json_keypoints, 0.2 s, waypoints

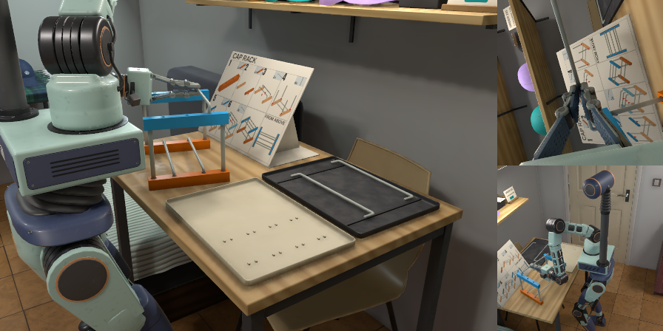R 401 276 217, 94 -32 -11, -10 3 -99, 6. Base. Camera -189 -873 498, 52 77 -37, 83 -56 0
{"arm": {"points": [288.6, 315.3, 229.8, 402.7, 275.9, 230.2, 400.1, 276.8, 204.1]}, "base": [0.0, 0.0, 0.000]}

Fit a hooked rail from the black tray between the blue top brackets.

{"arm": {"points": [288.6, 315.3, 228.2, 402.4, 276.0, 225.1, 400.4, 276.7, 205.1]}}
